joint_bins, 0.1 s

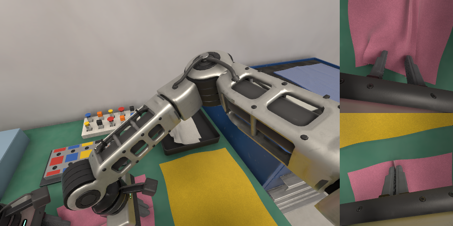R joints 89 -2 -114 105 91 -88 19, 279 -16 16, -2 -38 -93, -100 5 0, 2. L joints 86 68 -115 132 -99 50 -32, 291 174 19, -2 -37 -93, -100 5 0, 36. Torso joints 403. Base. Head -20 40. Camera 119 -29 466, 72 -26 -64, -34 -94 0

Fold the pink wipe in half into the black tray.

128 128 128 128 128 128 128 0 127 128 128 127 127 127 128 83 128 128 128 128 128 128
